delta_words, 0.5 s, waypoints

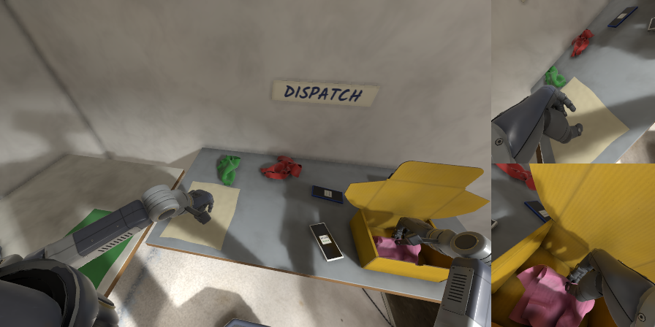R 535 618 288, 1 100 6, 16 -6 99, 0, tips 14 34 125, 20 48 125, 4 50 125, -12 47 122, -28 49 109. L -142 561 346, 0 100 0, -42 0 -91, 16, tips 15 -26 124, 15 -69 125, 7 -44 74, -10 -40 66, -21 -39 59. Base. Head 10 42. Camera 684, 0 67 74, 100 0 0

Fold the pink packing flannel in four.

R down 3 away 6 tipaway 1 cw 1 close 1t502514496i500494498m500498499r500501500l500500500 L right 0 cw 1t500501501i499500500m500499499r500500500l501500500 B500500500
